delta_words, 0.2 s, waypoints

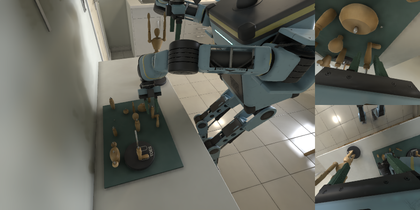R 81 258 762, 0 100 0, 13 0 -99, 110. L -27 569 551, 15 82 -55, 96 0 26, 36. Base. Camera 629, 0 69 72, 100 0 0

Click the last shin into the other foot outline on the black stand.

R right 0 L right 0 tipaway 0 close 36 B500500500
